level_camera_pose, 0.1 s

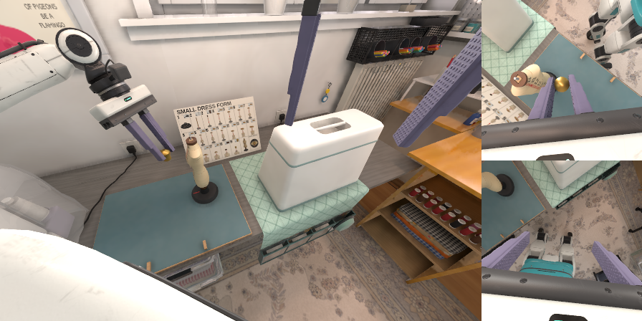R 138 116 187, 0 100 0, 94 0 -35, 128. L -216 304 342, 39 91 -15, -36 0 -93, 29. Base. Camera 632, 0 70 71, 100 0 0
R535529297500600500594500465128 L446576335539591485464500407029 B500500500

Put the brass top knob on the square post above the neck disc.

L451569343541591492479501402023
